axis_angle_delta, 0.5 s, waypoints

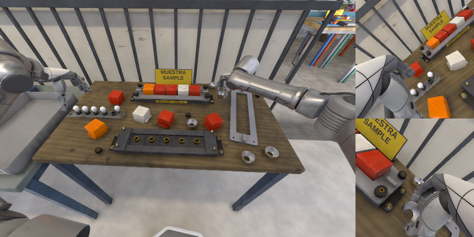R 833 -108 922, 1 0 -100, 95 31 0, 45, tips 13 19 134, 26 80 135, 7 80 135, -11 44 66. L 487 468 1068, 0 0 -100, -100 0 0, 104, tips 9 10 133, 25 -112 135, 7 -113 135, -11 -113 131. Base. Head 11 46. Camera 135 17 1410, 68 13 -72, 18 -98 0

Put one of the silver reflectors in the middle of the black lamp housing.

right position: -7.6 5.4 4.0; rotation: 0.14 0.08 0.99 2.3; gripper: 3.0; thumb: 0.1 1.1 -0.2; index: 0.0 -0.6 -0.1; middle: 0.0 -0.5 -0.1; ring: 0.0 0.1 -0.5
left position: 0.0 0.0 0.0; rotation: 0.63 -0.78 0.02 0.1
